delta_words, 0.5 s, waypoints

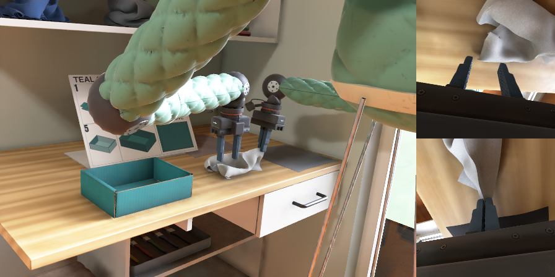R 209 362 1324, -12 99 -10, -64 0 77, 2. L 85 352 1169, 0 100 1, 83 -1 56, 45. Base. Camera 1221, 2 25 97, 100 -7 0

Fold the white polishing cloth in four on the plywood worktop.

R close 2 L right 4 down 7 near 1 tipnear 1 ccw 8 B500500500
